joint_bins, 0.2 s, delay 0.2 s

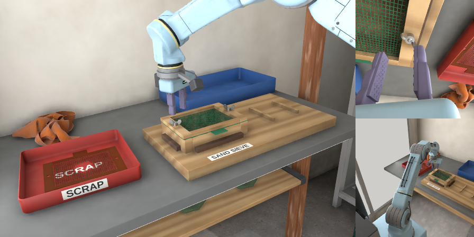R joints -19 51 0 65 -21 75 -27, 671 214 932, 1 0 -100, -42 91 0, 36. Torso joints 492. Camera 3 541 1230, 82 -41 -40, -48 -88 -7

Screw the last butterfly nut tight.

137 100 138 170 124 88 99 255 128
